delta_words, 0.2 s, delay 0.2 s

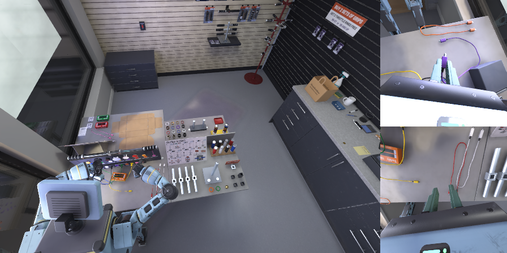R -358 1395 432, -3 100 7, 94 1 35, 26. L -783 1486 370, -22 79 -58, -94 0 35, 12. Base. Camera 1642, 3 82 57, 100 -3 0

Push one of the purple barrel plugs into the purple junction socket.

R right 0 tipaway 0 L right 21 up 17 away 39 cw 41 close 11 B500500500
